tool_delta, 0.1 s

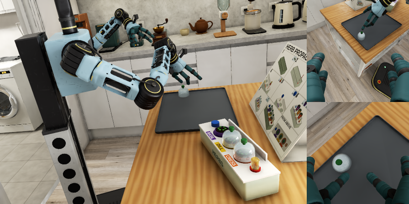R 103 415 1213, 41 86 32, 62 -1 -79, 112, tips 19 -80 124, 19 79 125, -19 24 131, -19 -24 131. L -96 246 1502, 50 66 -56, -72 -3 -69, 112, tips 19 66 131, 19 -66 131, -19 -66 131, -19 66 131. Camera 1385, -6 39 92, 99 15 0

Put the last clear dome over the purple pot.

R517453524507501489500t500500500i500500500m500501500r500499500
